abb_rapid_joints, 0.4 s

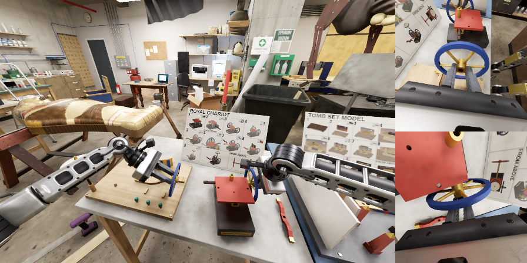R joints 75 41 -86 104 -121 75 -33, 507 -140 75, 38 6 -92, 91 15 39, 11. L joints 32 54 -33 97 -74 71 -71, 450 186 101, 9 -79 -61, -99 -3 -11, 23. Torso joints 470. Base. Camera 129 18 490, 86 17 -49, 20 -98 0
T_ROB_R: MoveAbsJ [75.2,40.7,-85.8,104.3,-121.2,74.5,-33.0], vmax, fine, tool0;
T_ROB_R: g_MoveTo 10.5;
T_ROB_L: MoveAbsJ [32.4,53.6,-32.7,97.2,-74.1,71.0,-70.6], vmax, fine, tool0;
T_ROB_L: g_MoveTo 22.7;
Set_torso [470.1];
Set_base [0.0,0.0,0.0];

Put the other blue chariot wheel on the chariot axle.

T_ROB_R: g_MoveTo 0.0;
T_ROB_L: MoveAbsJ [29.0,44.1,-33.7,93.4,-72.4,62.0,-67.0], vmax, fine, tool0;
T_ROB_L: g_MoveTo 0.0;
